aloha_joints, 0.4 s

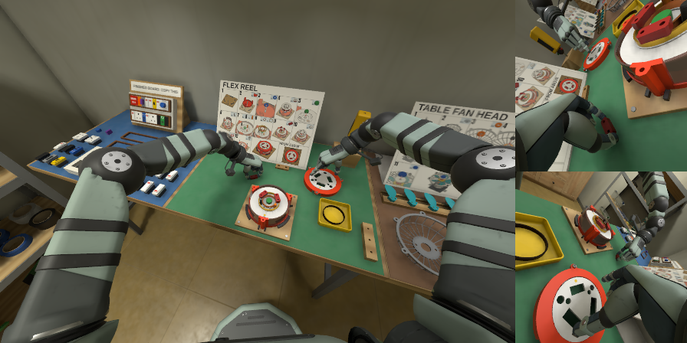R joints 121 38 39 66 35 -65 -128, 554 -277 55, 1 1 -100, 2 100 1, 55, tips 13 -7 104, 12 86 105, 5 37 62, -8 34 55. L joints 109 9 51 65 20 -36 -84, 593 -17 13, 1 0 -100, -24 97 0, 16, tips 13 -19 105, 13 -59 105, 6 -36 63, -8 -33 55. Torso joints 638. Base. Camera 136 -6 520, 69 -4 -72, -6 -100 0
[1.907, 0.156, 0.897, 1.137, 0.347, -0.623, -1.459, 0.20, 0.013, -0.019, 0.105, 0.013, -0.059, 0.105, 0.006, -0.036, 0.063, -0.008, -0.033, 0.055, 2.113, 0.672, 0.672, 1.156, 0.611, -1.127, -2.226, 0.69, 0.013, -0.007, 0.104, 0.012, 0.086, 0.105, 0.005, 0.037, 0.062, -0.008, 0.034, 0.055, 0.638, 0.000, 0.000, 0.000]

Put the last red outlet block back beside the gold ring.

[1.934, 0.165, 0.942, 1.134, 0.411, -0.648, -1.483, 0.00, 0.014, -0.030, 0.102, 0.015, -0.049, 0.102, 0.006, -0.036, 0.059, -0.008, -0.033, 0.052, 2.116, 0.672, 0.672, 1.158, 0.612, -1.127, -2.226, 0.69, 0.012, -0.007, 0.104, 0.012, 0.085, 0.105, 0.005, 0.037, 0.062, -0.009, 0.034, 0.055, 0.637, 0.000, 0.000, 0.000]
